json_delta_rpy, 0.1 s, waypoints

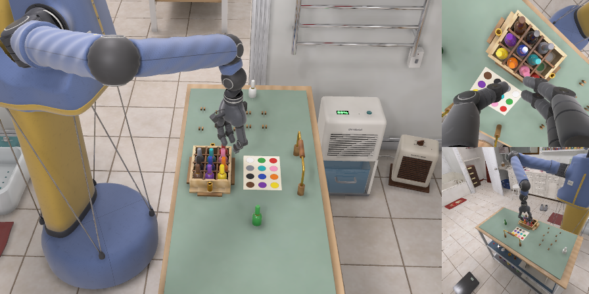R 708 -139 136, -1 2 -100, -77 64 2, 26, tips 0 -25 177, 15 24 178, -15 23 178. Base. Camera 1113 -1448 1309, -24 71 -66, 95 32 0

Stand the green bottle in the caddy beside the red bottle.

{"arm": {"position": {"x": 46.3, "y": -66.8, "z": 4.7}, "rotation": {"roll": 0.0, "pitch": 0.5, "yaw": -0.1}, "thumb": {"thumb_x": 0.0, "thumb_y": -0.9, "thumb_z": -0.1}, "index": {"index_x": 0.0, "index_y": 0.4, "index_z": 0.2}, "middle": {"middle_x": 0.0, "middle_y": 0.6, "middle_z": 0.2}}, "base": {"forward": 0.0, "left": 0.1, "turn_left": 0.0}}
